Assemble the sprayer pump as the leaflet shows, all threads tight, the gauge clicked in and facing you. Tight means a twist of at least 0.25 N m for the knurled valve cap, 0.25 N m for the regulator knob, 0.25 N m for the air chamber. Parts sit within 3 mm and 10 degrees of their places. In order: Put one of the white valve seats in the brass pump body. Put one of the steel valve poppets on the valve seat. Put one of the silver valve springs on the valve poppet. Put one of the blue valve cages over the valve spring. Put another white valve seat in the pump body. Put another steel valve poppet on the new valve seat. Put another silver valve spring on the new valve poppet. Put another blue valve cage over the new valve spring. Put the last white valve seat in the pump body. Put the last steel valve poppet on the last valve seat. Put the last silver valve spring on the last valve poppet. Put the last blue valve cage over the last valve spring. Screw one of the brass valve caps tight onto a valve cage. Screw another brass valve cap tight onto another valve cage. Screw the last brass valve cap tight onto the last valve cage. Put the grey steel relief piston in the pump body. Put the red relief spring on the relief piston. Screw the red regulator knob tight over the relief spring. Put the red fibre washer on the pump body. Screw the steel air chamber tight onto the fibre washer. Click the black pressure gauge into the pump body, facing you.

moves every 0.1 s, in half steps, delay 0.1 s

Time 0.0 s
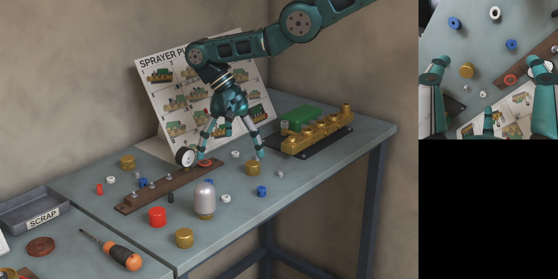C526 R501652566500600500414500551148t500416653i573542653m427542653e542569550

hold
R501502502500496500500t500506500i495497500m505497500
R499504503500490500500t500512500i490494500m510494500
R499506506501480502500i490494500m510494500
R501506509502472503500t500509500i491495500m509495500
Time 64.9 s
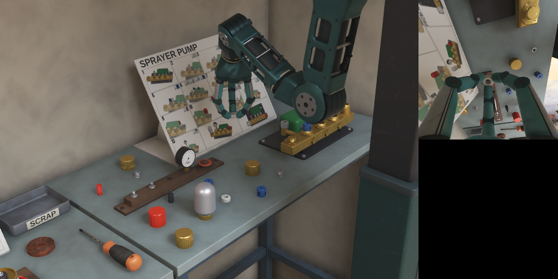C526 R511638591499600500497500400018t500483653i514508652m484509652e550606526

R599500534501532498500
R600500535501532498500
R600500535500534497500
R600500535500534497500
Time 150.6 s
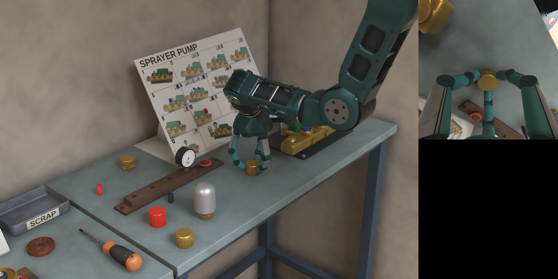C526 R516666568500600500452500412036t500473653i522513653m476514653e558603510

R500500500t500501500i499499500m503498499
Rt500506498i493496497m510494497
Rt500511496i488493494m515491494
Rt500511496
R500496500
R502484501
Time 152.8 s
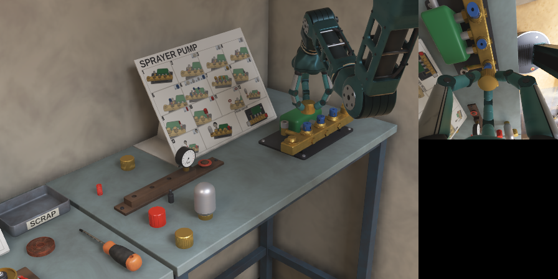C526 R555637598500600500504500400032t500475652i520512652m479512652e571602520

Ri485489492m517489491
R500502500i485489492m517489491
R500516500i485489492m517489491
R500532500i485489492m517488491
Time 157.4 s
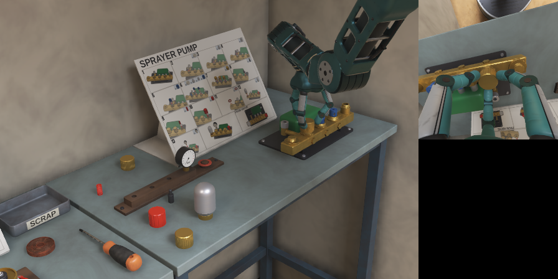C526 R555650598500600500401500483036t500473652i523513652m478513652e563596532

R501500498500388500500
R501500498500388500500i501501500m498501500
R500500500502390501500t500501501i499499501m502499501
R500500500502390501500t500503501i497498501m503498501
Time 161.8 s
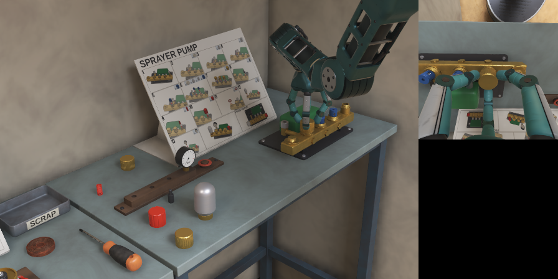C526 R555650598500600499412500453037t500472652i523513652m477513652e564598529

R501500498502390501500
R500502500502390501500t500501500i499499500m502499500
R502500501502388501500t500504501i498499501
R502500501502396501500
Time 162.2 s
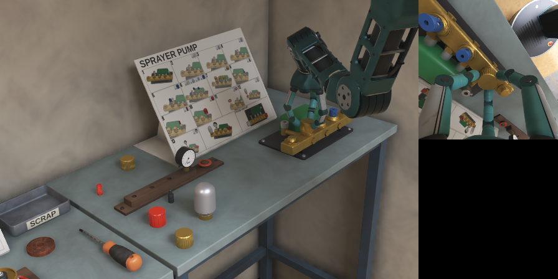C526 R555650598500600499476499403036t500472652i522513652m477513652e570602519

R500500500502438501500t500501500i500500501m501500500
R500500500502486501500t500504498i493496497m507496497
R500500500500542500500t500509496i486492493m514492494
R498500499500588500500t500512495i483490491m517490492
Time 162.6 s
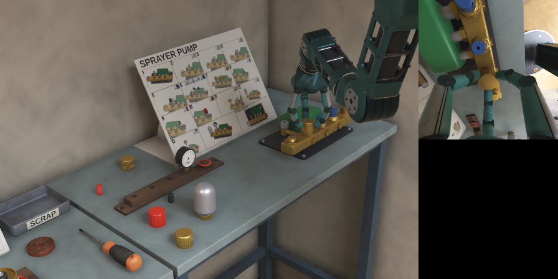C526 R555650598500600500489500401033t500474652i521512652m478512652e571603518

R500500500500608500500t500512495m517490492
R500498500500610500500t500512495i484491492
R500498500500612500500
R500498500498612499500t500509496i488493494m513493494
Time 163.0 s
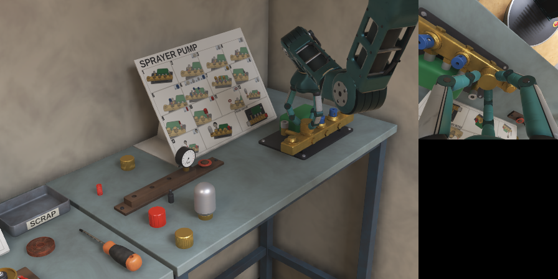C526 R555650598499600500420499440032t500475652i520512652m479512652e565599526

R500498500498610499500t500503499i496498498m504497498
R500498500498594499500t500499500i501500500m499500500
R500498500500518500500t500499500i501501500
R500498500500436500500t500498500i501501500m499501500
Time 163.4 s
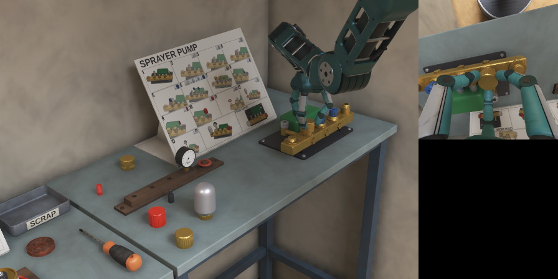C526 R555650598499600500400500490036t500473652i522513652m478513652e562594534

R501498498500396500500t500498500i501501500m498501500
R501500498501388498500
R501500498501388498500
R500500500500390500500t500502500i498499500m502499500
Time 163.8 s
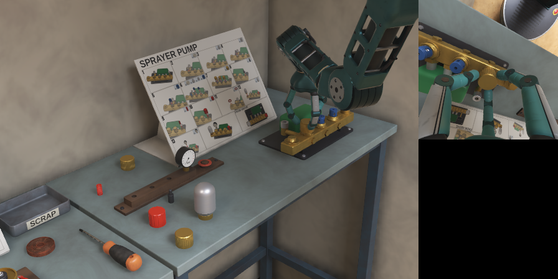C526 R555650597500600499438500421039t500471652i523514652m476514652e567601523

R500500500502390501500t500504500i497498500m503498500
R500500500502398501500
R502500501502436501500t500501499i497498499m502499499
R502500501502486501500t500507497i490494495m508495496
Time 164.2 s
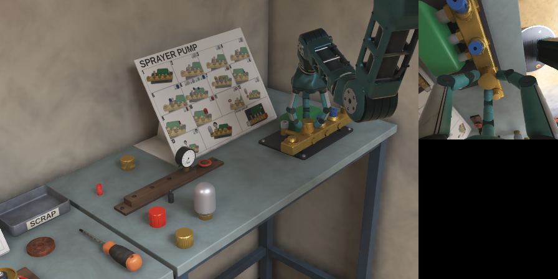C526 R555650598500600500502500400035t500473652i522513653m478513652e572603517

R500500500500544500500t500511495i484491492m515491492
R498500499499588502500t500508497i488493494m512493494
R498500499500606500500t500508497m512493495
R500500500500610500500t500510497i487492494m513492494
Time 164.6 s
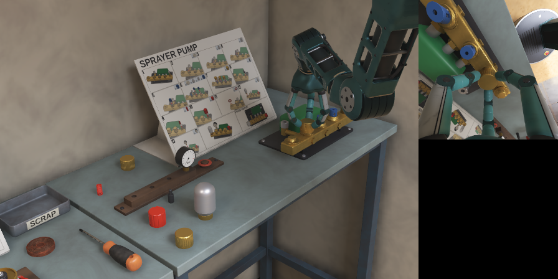C526 R555650598500600500452499412033t500474651i521512652m479512651e568602520

R499498502500612500500t500511496i485492493m515491493
R499498502498612499500i484491492m516491492
R499500502498612499500t500511495
R500498500498602499500
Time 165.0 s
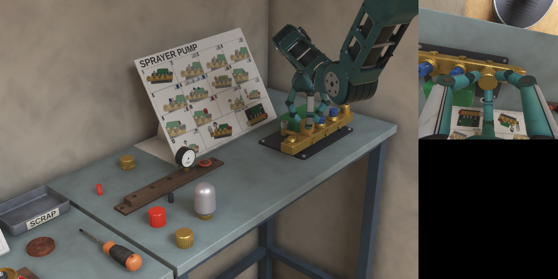C526 R555650598499600500402500478032t500475651i520512651m479512651e562596532

R500498500498564499500
R502498501500524500500
hold
hold
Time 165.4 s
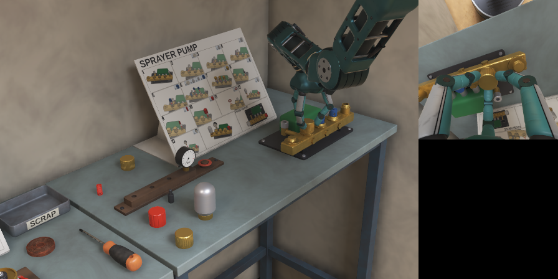C526 R555650598500600500400500507032t500475651i520512651m479512651e561593537

Rt500508497i488493494m512493494
R500498500500492500500t500503499i496498498m504498498
R500498500500452500500t500499500i501500500m499500500
R500500500500412500500t500499500m499501500
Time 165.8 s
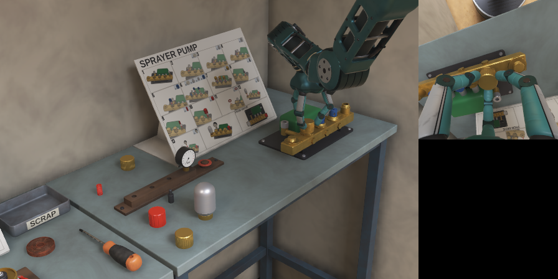C526 R555650598500600500400500492034t500474651i522513652m478513651e562594535

R500500500500392500500t500499500i501500500m499501500
R501500498500390500500t500499500
R501500498502390501500
R501500498502390501500t500498501i501501500m501500501
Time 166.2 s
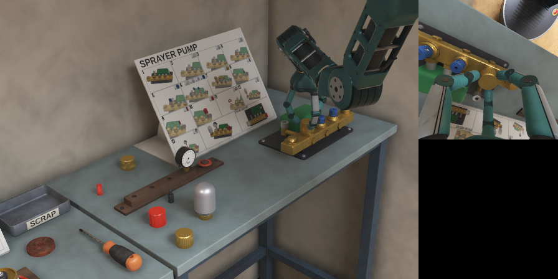C526 R555650598500600499438499421037t500472651i523513652m477513652e567601523

R501500498502388501500t500501500i498499499m501499500
R500500500503398500500t500506498i491495496m508495497
R502500501503438500500t500512496i484491493m515491493
R502500501500486500500t500513495i483490492m516491492
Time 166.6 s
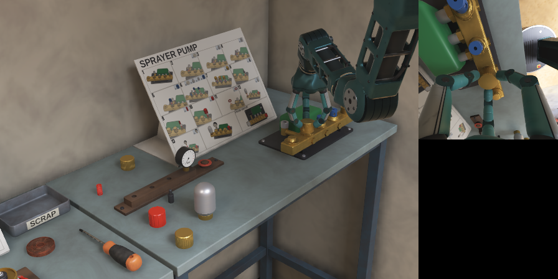C526 R555650598500600500502500400033t500474651i521512651m479512651e572603517

R500500500500542500500t500511496
R500500500500588500500i484491493
R500500500500606500500t500510496i486492494m513493494
R500500500500610500500t500511496i485491493m515492493
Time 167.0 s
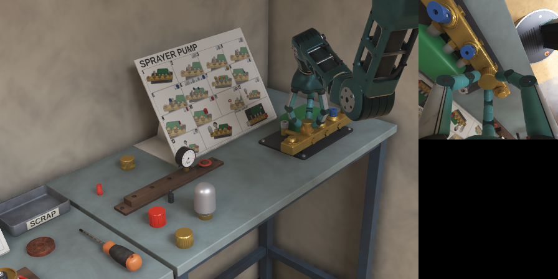C526 R555650598500600500452500413032t500474651i521512651m479512651e568602520

R500500500500612500500
R500500500500612500500t500508497i488493495m511494495
R500500500498610499500t500503499i496498499m504498499
R500500500498596499500t500499500i501500500m499500500
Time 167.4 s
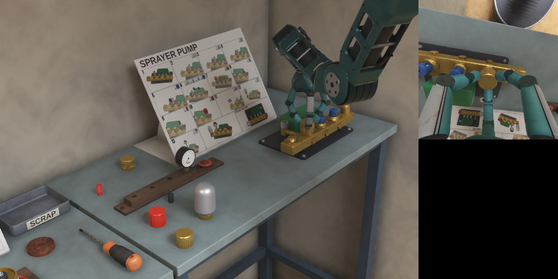C526 R555650598500600500402500478033t500474651i521512651m479512651e562596532

R502500501500518500500t500499500i501501500
R500500500500434500500t500499500m499500500
R500500497500396500500
R501498498500390500500
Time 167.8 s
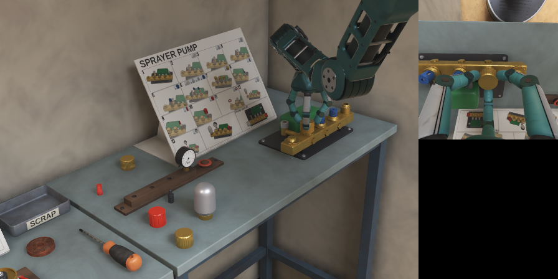C526 R555650598500600500411500454037t500472652i523513652m477513652e564598528

R500500500500388500500
R500500500502388501500t500498501i500500501m499501501
R500500500502390501500t500501500i499499500m502499500
R500500500502398501500t500507498i492495497m509495497
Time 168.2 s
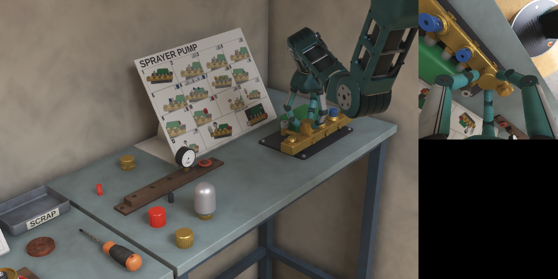C526 R555650598500600499475499403038t500471652i522513652m476514652e570602519

R502500501502436501500t500513496i485491493m516491493
R500500503502486501500t500513495i484491492m516491492
R500500500500542500500t500510496i487492494m512493494
R500500500500588500500t500511495i486492493m514492493
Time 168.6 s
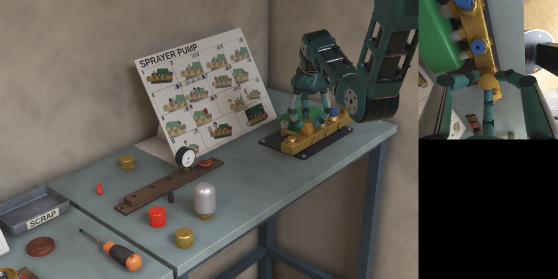C526 R555651597500600500490499401032t500474652i521512651m480512651e571603517

R500500503500608500500t500512495i485491493m514492493
R502498501500610500500
R502498501501610498500
R502500501500612497500t500509497i489493495m511494495
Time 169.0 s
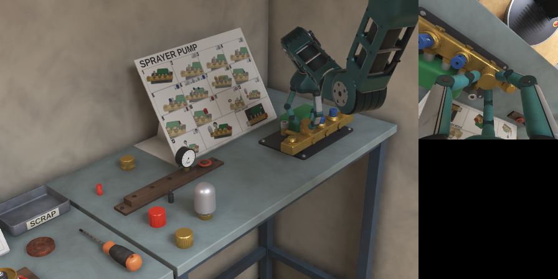C526 R555651598499600500420500440032t500474651i520512651m479512651e565599526

R502498501498612499500t500503499i496498499m504498499
R502498501500596500500t500499500i501500500m499500500
R503500500500518500500t500499500i501501500
R501500498497434500500t500499500m499501500
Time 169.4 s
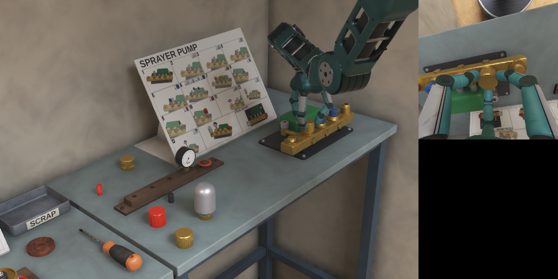C526 R555651598500600501400500491036t500473652i523513652m478513652e562594534

R500500497497396500500
R500498497500388500500
R501500498502388501500
R500502500502388501500t500501501i499500501m499501501
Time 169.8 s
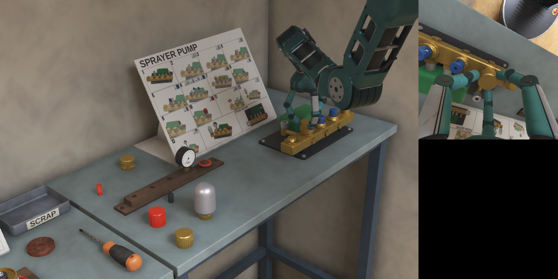C526 R555650598500600499438499422037t500472652i522513652m477513652e567601523

R500500500502388501500t500499500i501500500m500500501
R500500500502396501500t500505499i494497498m507496498
R500500503503436503500t500511496i486492494m515491493
R499498502502486501500t500514495i483490492m518489491
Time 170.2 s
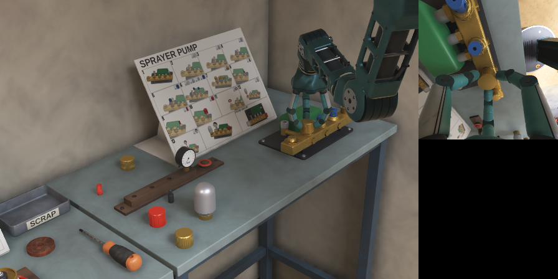C526 R555651598500600500502500400034t500474652i521512651m478512652e572603517

R500498500500544500500
R499500502500588500500
R499498502500606500500
R500498500500610500500
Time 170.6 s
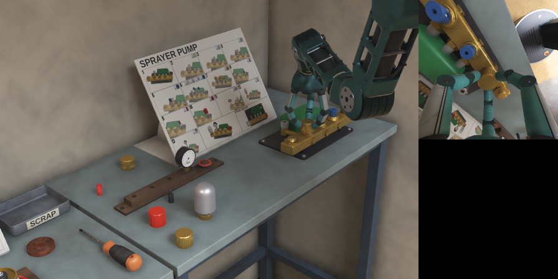C526 R555651598500600499452499413032t500474652i520512651m479512652e568602521

R500498500500612500500
R500498500501612498500
R500498500498612499500
R502498501498602499500
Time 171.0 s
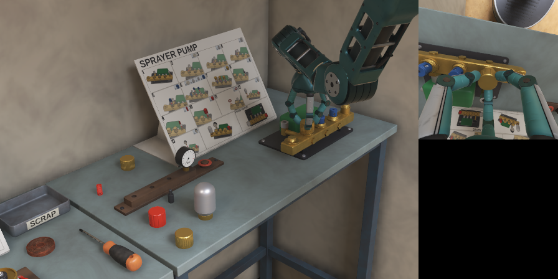C526 R555651598499600500402500478032t500474652i520512651m479512652e562596532

R502498501498564499500
hold
hold
R501498498500500500500
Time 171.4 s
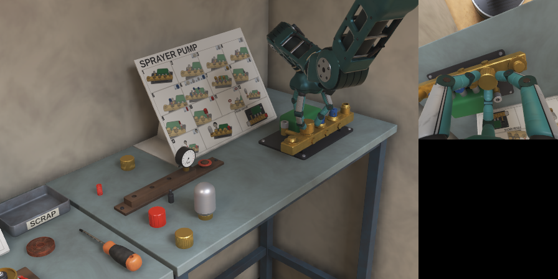C526 R555651598500600500400500506032t500474652i520512651m479512652e561592537

hold
hold
Rt500509497i488493495m513493495
R501498498500492500500t500503499i496498498m504498498
R501498498502452501500t500499500i501500500m499500500
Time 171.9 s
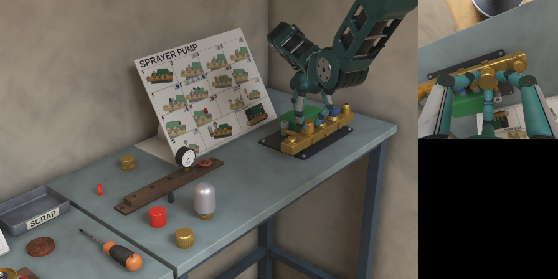C526 R555651598500600500400500506033t500474652i521512651m479512652e561593537

R501500498502412501500t500499500
R501500498500394500500t500498500i501501500m499501500
R500500500500390500500
R500500500500388500500
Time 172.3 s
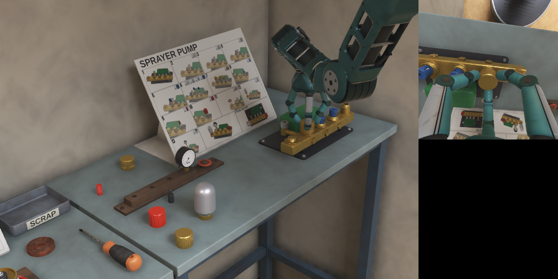C526 R555651598500600500417500445037t500472652i522513652m477513652e565599526

R500500500502388501500t500502501i499499501m502499500
R500500500502390501500t500504501i498499501
R500500500502398501500m502499500
R502500501502436501500t500503498i496498498m504498498
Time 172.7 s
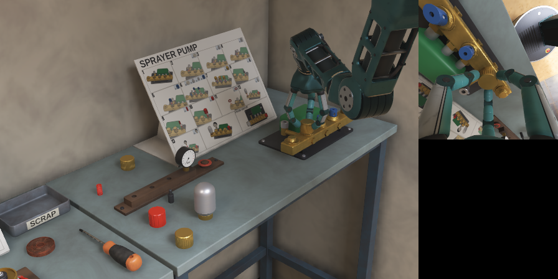C526 R555651598500600499485499401036t500473653i523513653m478513652e571603517

R502500501502486501500t500507496i489494494m510494495
R501500498500544500500t500509495i487492493m513492494
R498500499500588500500t500507497i489494495m511494495
R498500499500606500500t500508497i489494495m512493495
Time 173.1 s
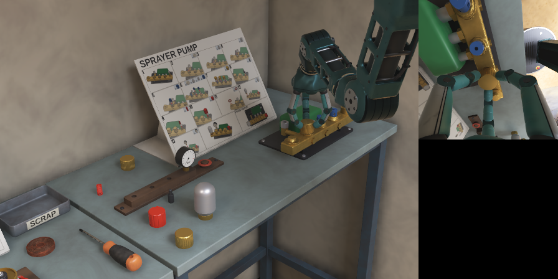C526 R555651598500600500480500402033t500474652i521512652m479512652e570602518

R500498500500612500500t500510496i487493494m514492494
R500498500498612499500t500512496i485492493m516491493
R500500500498610499500t500509497i488493495m513493495
R500500500498610499500t500503499i496498498m504498498
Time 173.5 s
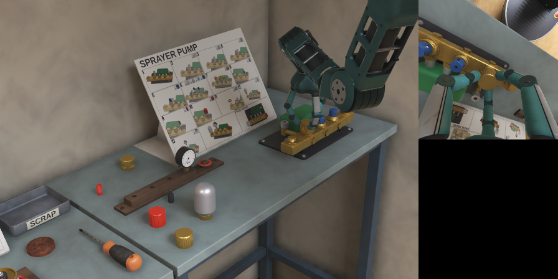C526 R555651598499600500414499449032t500475652i521512651m479512652e564598529

R500498500498596499500t500499500i501500500m499500500
R500498500498518499500t500498500i501501500m499501500
R500500500500434500500t500498500i501501500m499501500
R500500497500396500500
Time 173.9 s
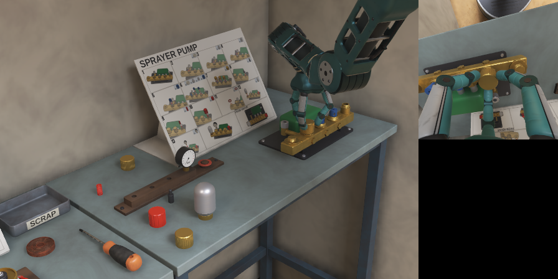C526 R555651598500600500402499482037t500473652i523513652m477513652e563596532

R500498497501390498500
R500498500502390501500
R502500501502388501500t500499501i499499501m501499501
R502502501502388501500t500502499i498499499m503499499
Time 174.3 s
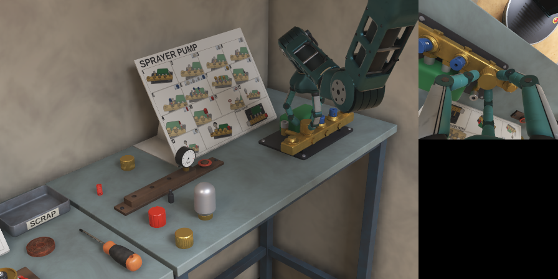C526 R555651598500600499447499415038t500472652i523513652m477513652e569602520

R500500500502398501500t500508497i491495496m510494496
R500498500503438500500t500514495i484491492m516491492
R502498501503486500500t500513495i483490492m516490492
R500498500500542500500
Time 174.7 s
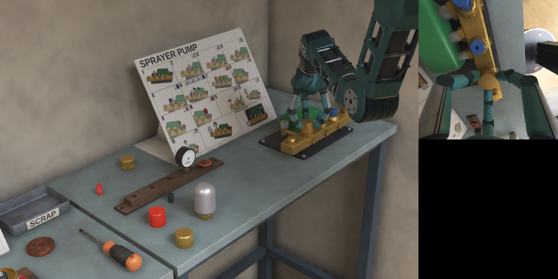C526 R555651598500600500503500400033t500474651i521512651m479512651e572603517

R500500500499588502500t500512496
R500500500500608500500
R500498500500610500500
R500498500500610500500
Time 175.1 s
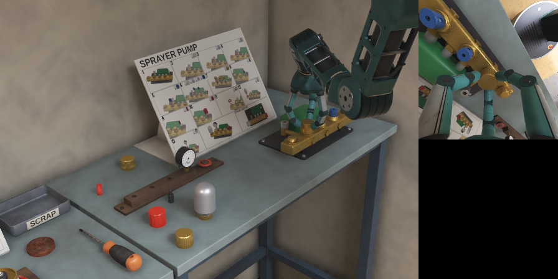C526 R555651598500600500443500418032t500474652i521512651m479512651e567601523

R500500500500612500500t500509497i488493495m512493495
R500500500498612499500t500503499i496498499m504498499
R500498500498596499500t500499500i501500500m499500500
R501500498498518499500t500499500
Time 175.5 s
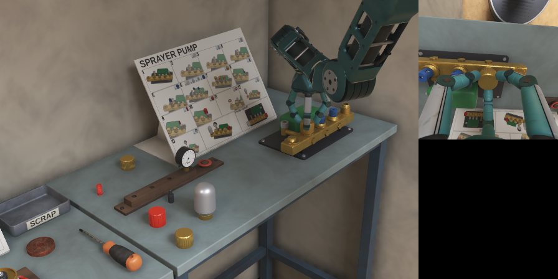C526 R555651598500600501401500487033t500474652i521512652m479512652e561594535

R501500498499434502500t500498500i501501500m499501500
R501498498499396502500
R501498498500388500500
R500500500502388501500m500500499
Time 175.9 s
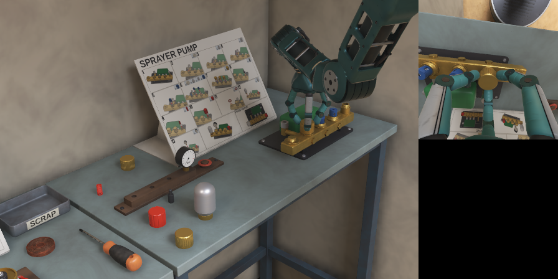C526 R555651598500600499417499445037t500472652i523513652m477513652e565599526

R500500500502388501500t500501501i499499501m499500501
R502500501502390501500t500504501i498499501
R502500501503396503500m499501501
R499500502503436503500t500503499i497498499m504498499
